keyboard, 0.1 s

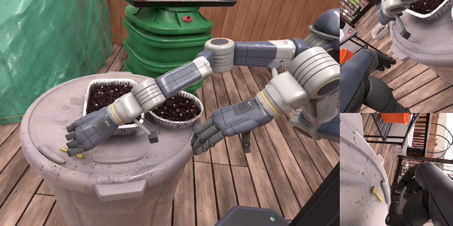R -200 463 456, -67 67 34, -45 0 -89, 12, tips 17 27 106, 18 65 107, 6 43 74, -10 40 66, -22 39 60. L 158 364 385, 0 100 0, 100 0 -5, 96, tips 15 12 123, 21 -106 124, 4 -106 125, -13 -107 122, -28 -104 102. Camera 1327, 6 59 80, 99 -11 0

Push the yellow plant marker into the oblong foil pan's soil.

-
